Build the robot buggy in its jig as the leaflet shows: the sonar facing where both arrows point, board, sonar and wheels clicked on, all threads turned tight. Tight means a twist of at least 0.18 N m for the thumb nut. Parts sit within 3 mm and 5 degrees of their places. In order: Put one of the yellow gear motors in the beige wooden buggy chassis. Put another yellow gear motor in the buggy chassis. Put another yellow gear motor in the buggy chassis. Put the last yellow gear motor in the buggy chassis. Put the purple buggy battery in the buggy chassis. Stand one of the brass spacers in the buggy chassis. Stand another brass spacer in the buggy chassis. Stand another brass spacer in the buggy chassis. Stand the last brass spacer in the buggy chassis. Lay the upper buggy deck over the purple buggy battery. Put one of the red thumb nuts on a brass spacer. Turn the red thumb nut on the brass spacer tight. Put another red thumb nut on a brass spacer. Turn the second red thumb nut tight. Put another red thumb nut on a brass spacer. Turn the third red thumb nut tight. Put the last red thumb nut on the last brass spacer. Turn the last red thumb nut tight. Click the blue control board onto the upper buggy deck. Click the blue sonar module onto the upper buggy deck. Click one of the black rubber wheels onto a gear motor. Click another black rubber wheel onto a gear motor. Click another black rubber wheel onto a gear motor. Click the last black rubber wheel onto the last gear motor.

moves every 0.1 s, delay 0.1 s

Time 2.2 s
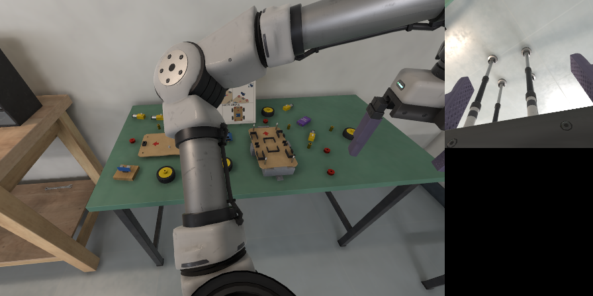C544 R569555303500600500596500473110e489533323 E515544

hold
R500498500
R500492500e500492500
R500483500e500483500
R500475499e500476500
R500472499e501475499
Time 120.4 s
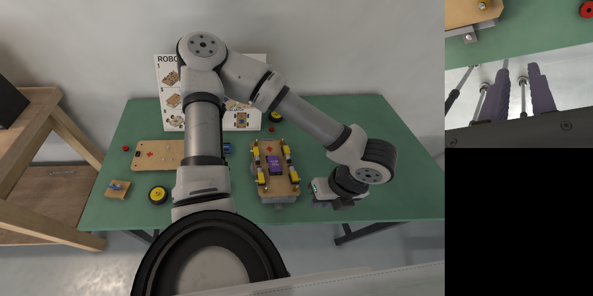C554 R566633295499600501600501506022e489552335 E493554

R500500501
hold
hold
hold
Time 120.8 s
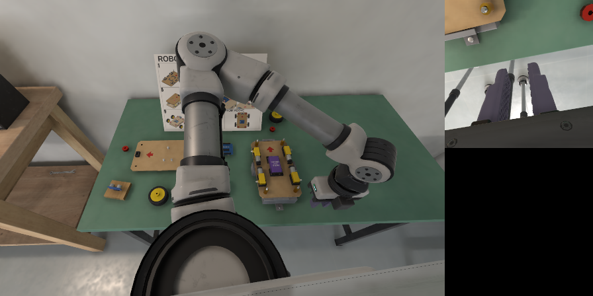C555 R568629297499600500600501505022e491549337 E493554

R495499503500498500500
R488497505500496500500
R476494511500492500500
R465492516500489500500
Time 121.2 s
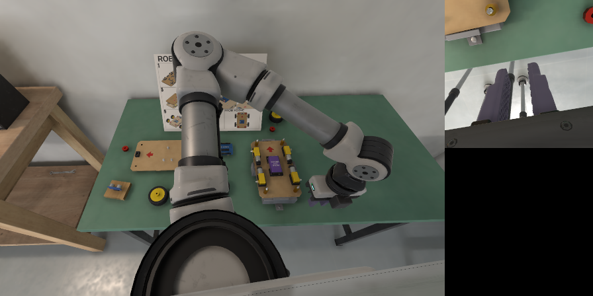C555 R566629298499600500600501508022e488548337 E493554

R454491522500485500500
R448491525500483500500
R445492527500482500500
R444493526500482500500
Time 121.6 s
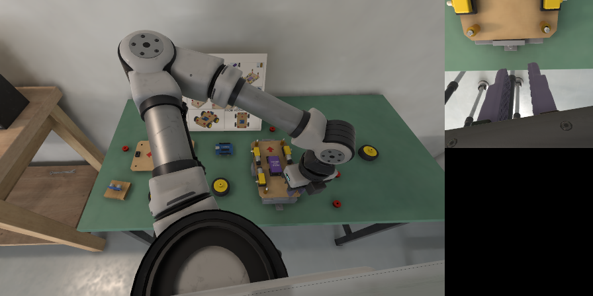C555 R549626306500600500597500526022e465545330 E493554

R444495526500482500500
R444496526500482500500
R444498527500482501500
R444499527500481501500
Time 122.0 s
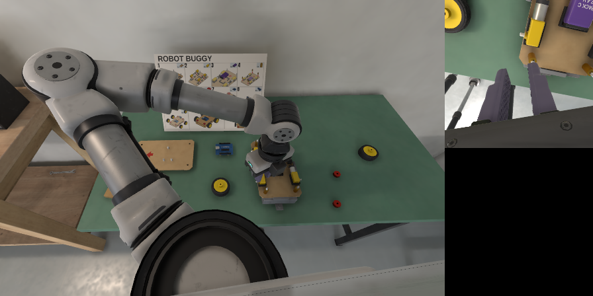C555 R527623317500600500587500549022e439545313 E493554

R445501527500481501500
R445502526500482500500
R444503526501482500500
R444504526501482500500
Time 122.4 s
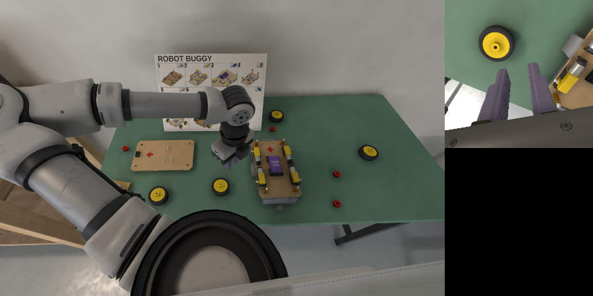C555 R505623327500600500572500570022e423546294 E493554

R444506527500482501500
R444508527500482501500
R444510527500482501500
R444511526501481500500
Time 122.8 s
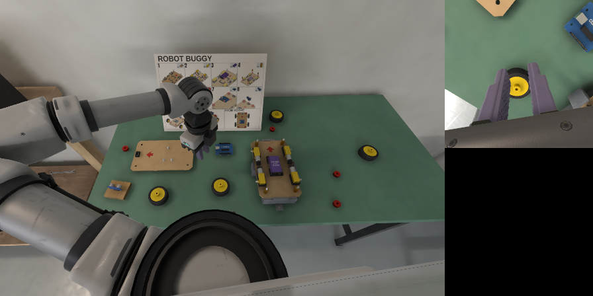C555 R482626338500600500552500585022e416548280 E493554

R444512526500481500500
R445513526500482501500
R450513524500484501500
R458512520501486501500
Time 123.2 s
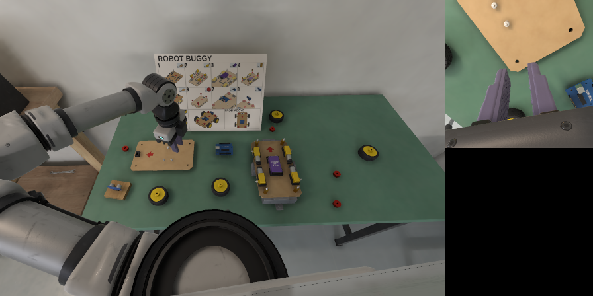C555 R460630348501600499528501596022e414552274 E493554

R470508515501490500500
R481505509501494500500
R491503505
R497501502500499501500
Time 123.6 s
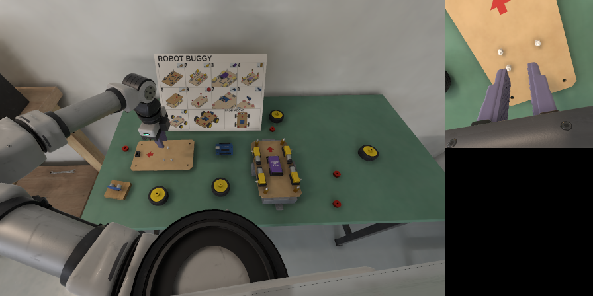C555 R447634355501600500514500599022e413555274 E493554

hold
hold
hold
R500502500500500500540
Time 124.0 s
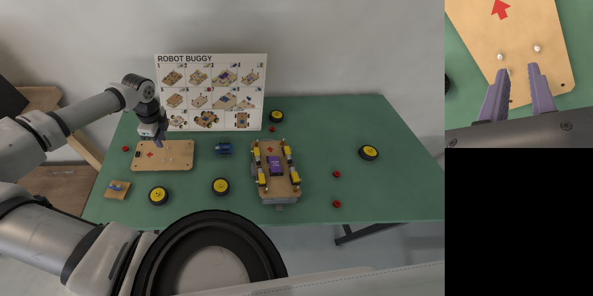C555 R446634355500600500513500599022e413555274 E493554

R500505500500500500540
R500510500500500500540
R500513499500500500540
R500516499500500500540
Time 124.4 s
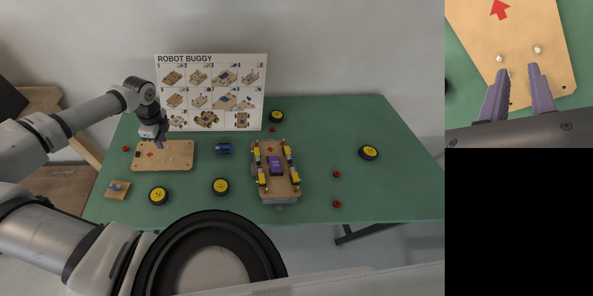C555 R446637355500600500513500599029e413556274 E493554

R500516499500500500540
R500517500
R500518500
R500520500
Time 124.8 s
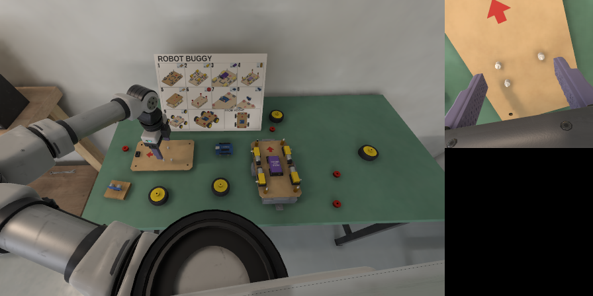C555 R446643355500600500513500599076e412559275 E493554

R500521499
R500517500
R500511500
R500506500
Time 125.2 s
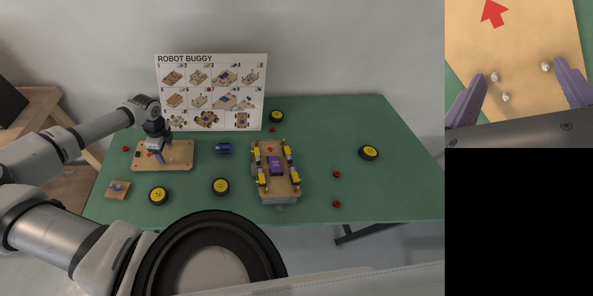C555 R446651355500600500513500599076e412563276 E493554

hold
R500500500
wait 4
R499500500
hold
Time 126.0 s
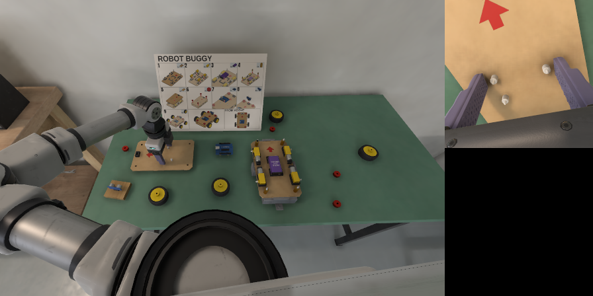C555 R446652355500600500513500599076e412564277 E493554

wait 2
R500500500500500500460
R500500500500500500460
R500500500500500500460
hold
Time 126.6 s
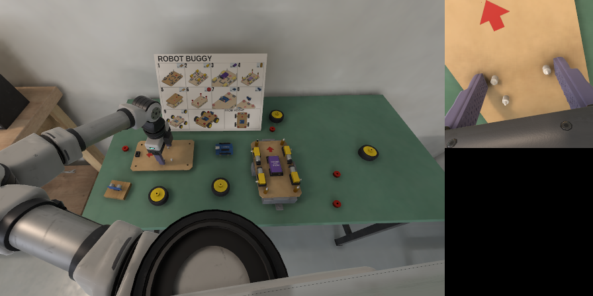C555 R446652355500600500513500599075e412564276 E493554

R500500500500500500490
R500500500500500500490
R500497500500500500490
R500492500
R502483500500501500500
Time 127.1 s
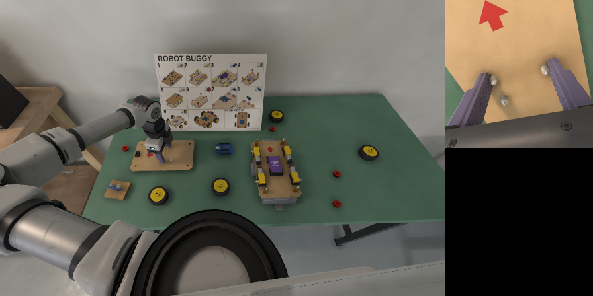C555 R446651355500600500513500599064e412564276 E493554

R505474499500503500500
R515469497500508500500
R528470494500515500500
R542473490500522500500
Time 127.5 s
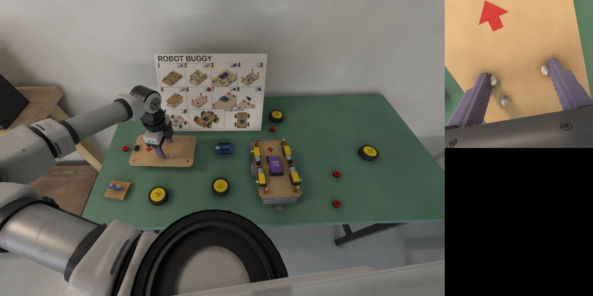C555 R450641354500600500520500598064e412559275 E493554

R553475487500528500500
R560477486500531500500
R562481486499532500500
R562485486499532499500
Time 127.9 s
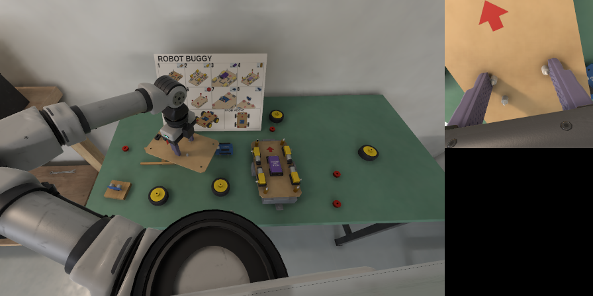C555 R471631349500600501556500583064e415553279 E493554

R562488485499533499500
R562492485500533499500
R562496485500533500500
R562500485500532500500
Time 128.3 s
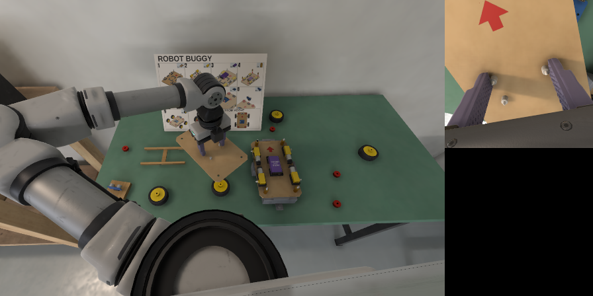C555 R495627343500600500587500550064e421551292 E493554

R562503485500532500500
R559506486500531499500
R554508487500528499500
R542508490500522500500
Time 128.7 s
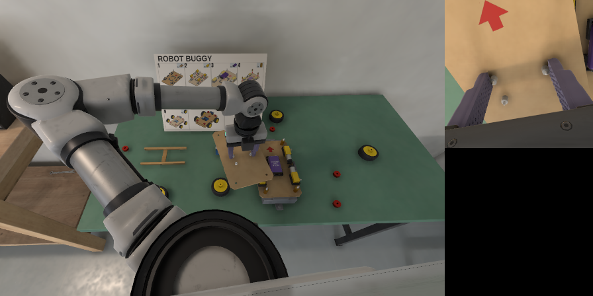C555 R519629337500600500600500508064e433552310 E493554

R529506493500515500500
R516503496500509500500
hold
R501500500
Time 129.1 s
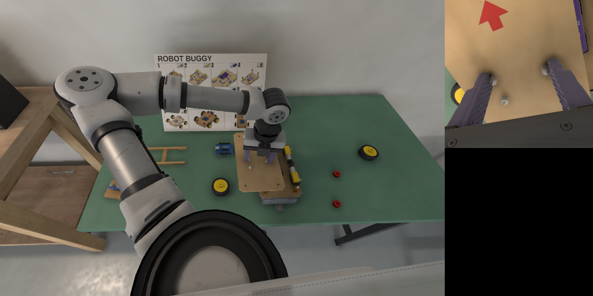C555 R530631335500600500599500489064e443554320 E493554

hold
hold
R505501501
R511502501
R521505501
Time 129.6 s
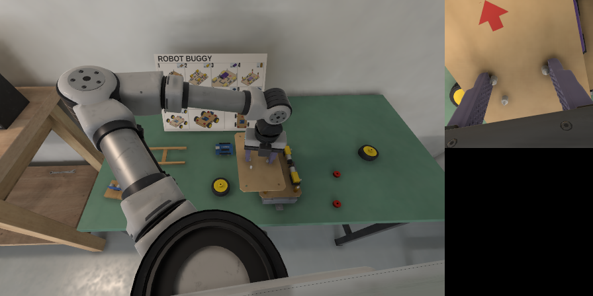C555 R531631335500600500599500489064e444555320 E493554

R528506501
R532507501
R530506502500499499500
R523505501
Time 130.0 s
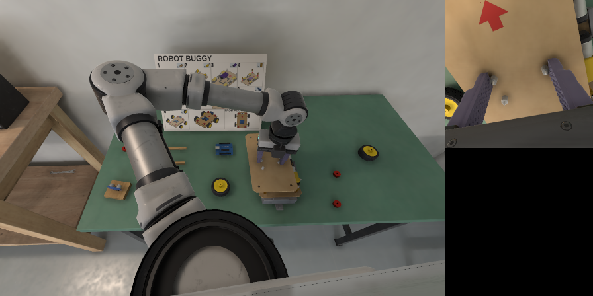C555 R542634335499600500599501489064e453556327 E493554

R515503501
R507503500
R502504500
R500505500
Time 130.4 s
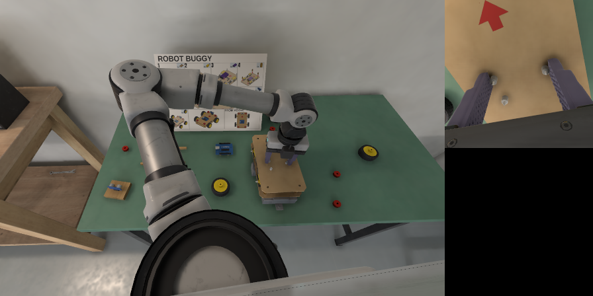C555 R547635336500600500599500490064e459558331 E493554

R500506500
R500506500
R500506500
R500504500
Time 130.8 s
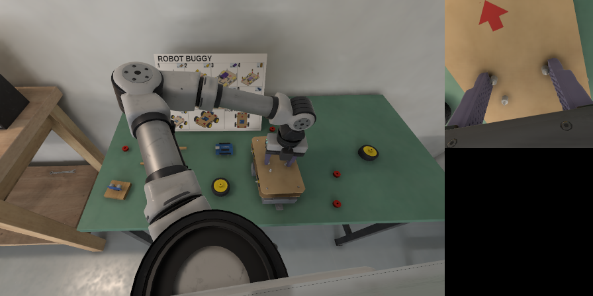C555 R547638336500600500599500490064e459559331 E493554

R500503500
hold
hold
hold
R500501500500500500510
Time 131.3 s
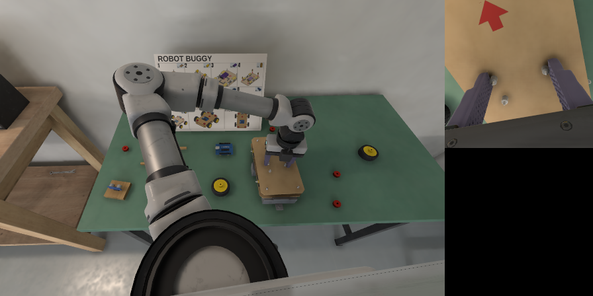C555 R547639336500600500599500490064e460560331 E493554

hold
hold
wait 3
R500499500
R500495500
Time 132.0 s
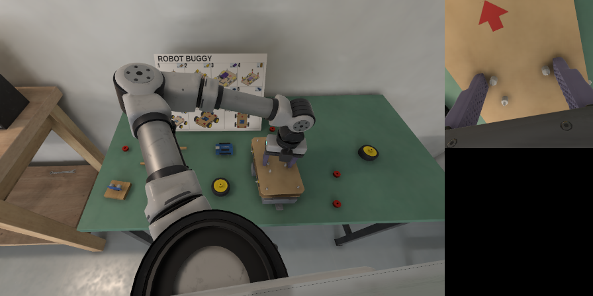C555 R547639336500600500599500490074e460560331 E493554

R500489500
R503480500500497500500
R507475500500492500500
R516477500500481500500
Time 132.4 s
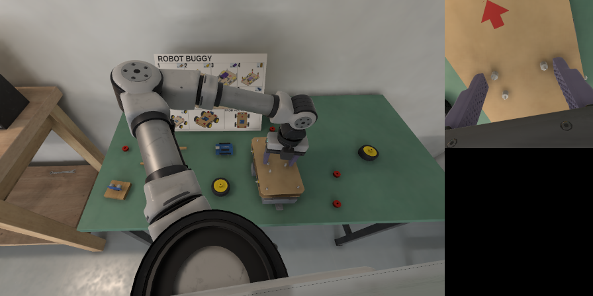C555 R548635335500600500600500491074e460558331 E493554

R524484500500470500500
R533490499500460500500
R539494499500453500500
R542498498500449500500
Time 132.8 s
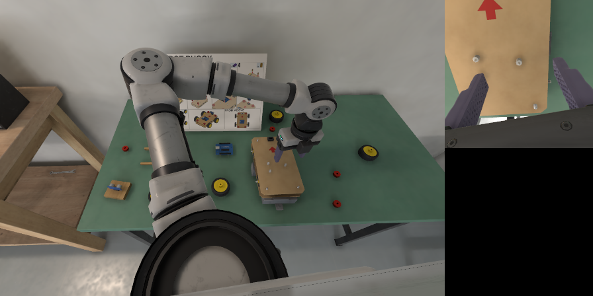C555 R556628335500600500596500528074e468553333 E493554

R542501499500448500500
R542504499500447499500
R543507499501447499500
R542510499501448499500
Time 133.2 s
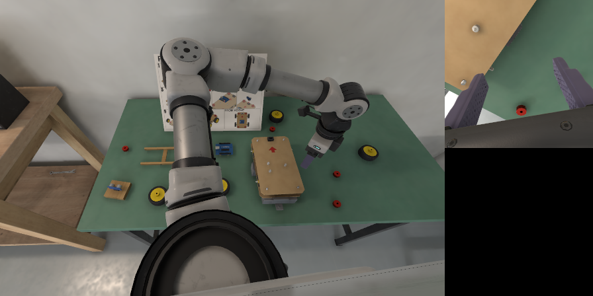C555 R573628335500600500555500584074e485551337 E493554

R543513498500448499500
R542516499500448499500
R542518499500448500500
R538519499501453500500
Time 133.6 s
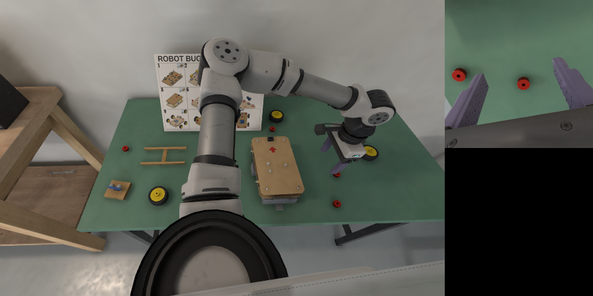C555 R590633334500600500486500599074e503552339 E493554

R533519498501459499500
R523514499501470499500
R515509500500481499500
R507505500500491500500
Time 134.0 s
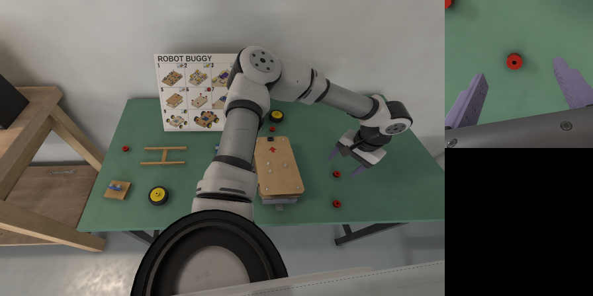C555 R603640334500600500435500576074e517556337 E493554

hold
hold
hold
R500501500500500499460
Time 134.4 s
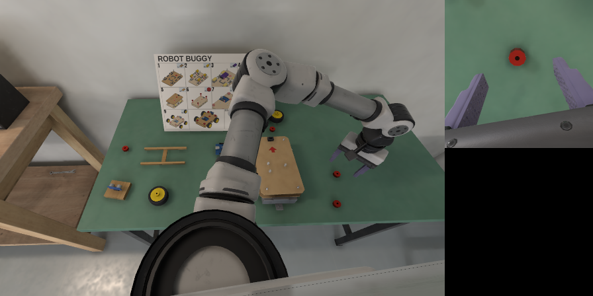C555 R605641334499600500429500570074e519557337 E493554

R500503500
R500506500
R500509500
R500511499500499500500
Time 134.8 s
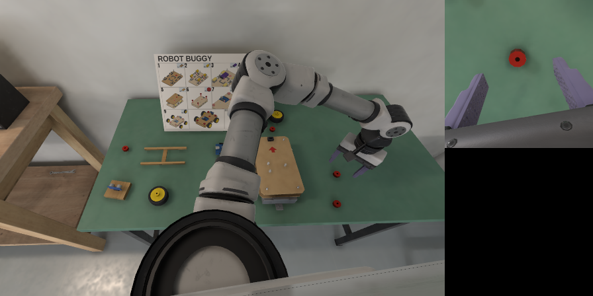C555 R605643334500600500429500570067e519557337 E493554

R500512499
R501514499500499500500
R501516499500499500500
R500517500
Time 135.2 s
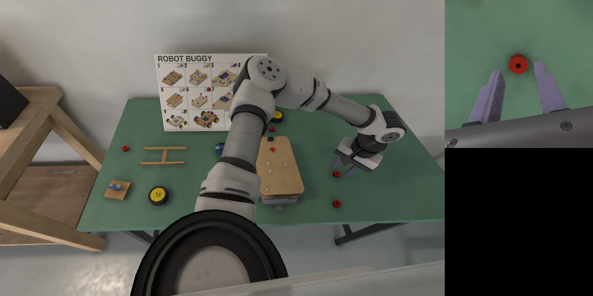C555 R605648333500600500428500569034e520560338 E493554

R499517500
R500514500
R500510500
hold
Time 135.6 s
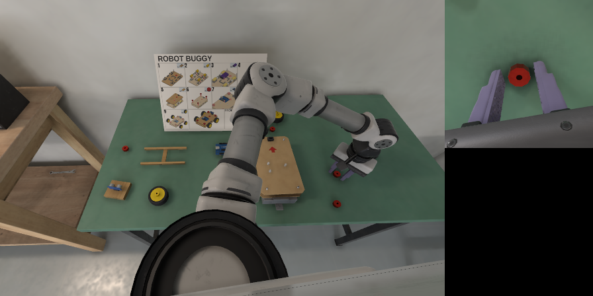C555 R606654333500600500427500569034e521563338 E493554

hold
R500500500
hold
hold
R500500500500500500479
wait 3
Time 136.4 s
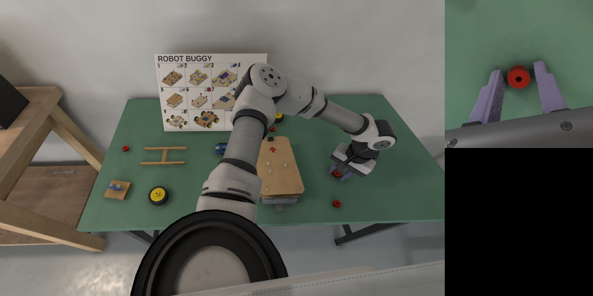C555 R605655333500600500427500569034e521564338 E493554

hold
hold
R500497500
R500493500
